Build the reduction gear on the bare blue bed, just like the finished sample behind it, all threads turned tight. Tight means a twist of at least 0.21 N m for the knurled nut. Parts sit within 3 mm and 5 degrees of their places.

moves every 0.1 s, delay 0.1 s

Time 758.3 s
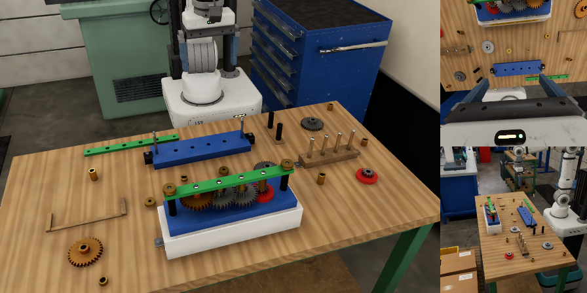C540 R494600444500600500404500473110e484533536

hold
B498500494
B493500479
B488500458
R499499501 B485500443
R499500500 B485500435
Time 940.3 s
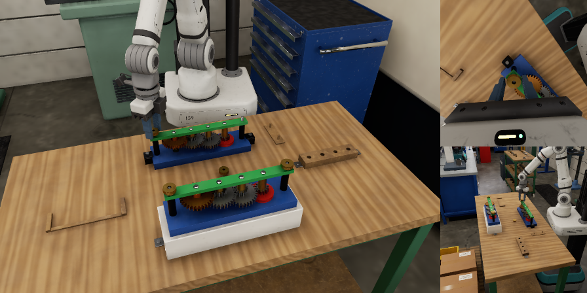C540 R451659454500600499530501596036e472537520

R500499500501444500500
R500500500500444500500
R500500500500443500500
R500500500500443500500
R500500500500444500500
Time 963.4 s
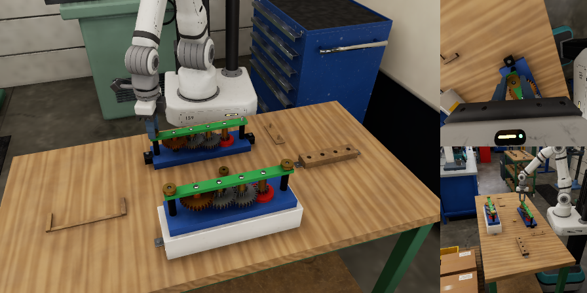C540 R451659454500600500514500599028e472537519

R501500499500516500500
R500500500500498500500
hold
hold
hold
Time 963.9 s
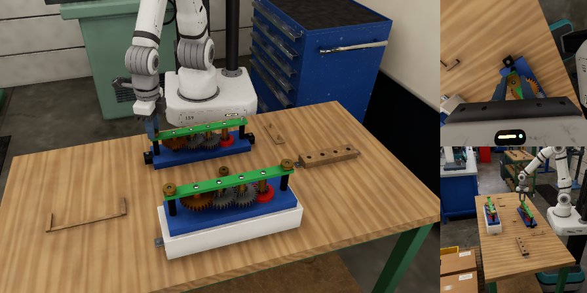C540 R451659454500600500522500598028e472537519

hold
R500500500500500500514
hold
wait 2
R500499500
R500491500
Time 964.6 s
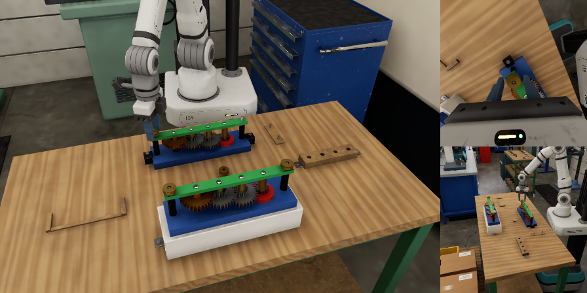C540 R451659454500600500522500598042e472537519

R500481500500499500504
R502474500
R505474499500499500500
R515485495500487500500
R526499491500472500500
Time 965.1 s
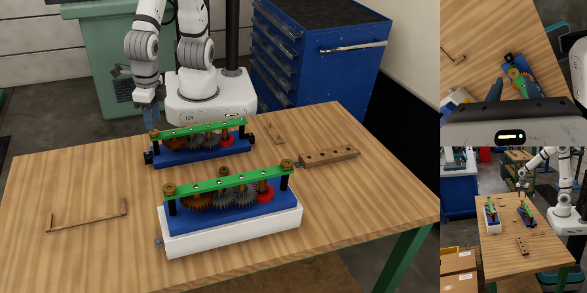C540 R453649454500600500518500598046e474535526

R531510490500460500500
R532514490500454500500
R531514490500451500500
R531514491500449499500
R531514490500449499500
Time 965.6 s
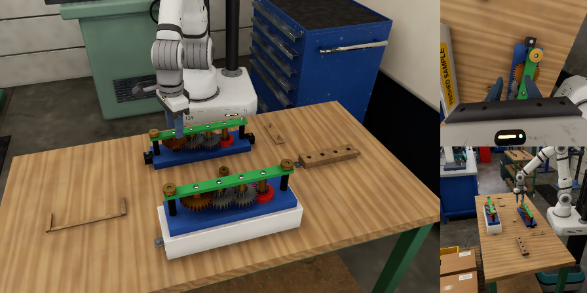C540 R468654449499600500449500586046e477536521

R531515491500449500500
R531515490500449500500
R531514490500449499500
R531514490500449499500
R531515491500450500500
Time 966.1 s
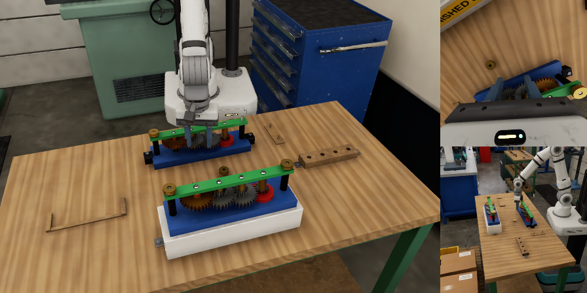C540 R487662443500600500400500498046e481539512

R530516491500452500500
R529516491500456500500
R523516493500472499500
R516517495500490499500
R508515498
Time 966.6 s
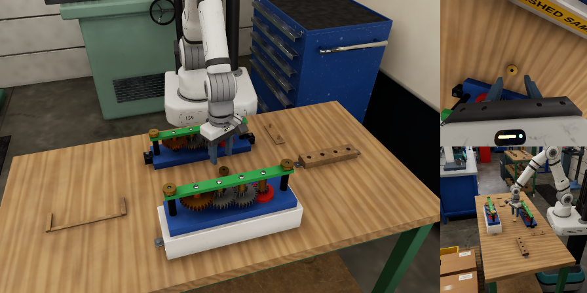C540 R501671439500600500426500433046e488543501

R503511499
R500507500
R500505500500500500500
hold
hold
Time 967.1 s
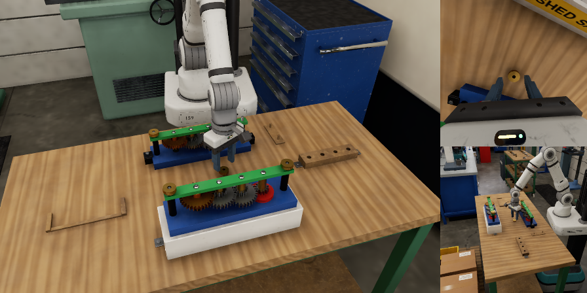C540 R503676438500600500426500433046e490546497

hold
R499507500
R499514500
R499515500
R500511500500500500460
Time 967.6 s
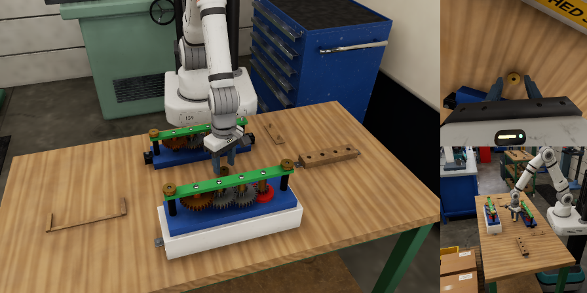C540 R503680438500600500426500433046e490547494

R500507500500500500460
R500504500500500500460
R500502500500500500460
R500500500500500500465
R500500500
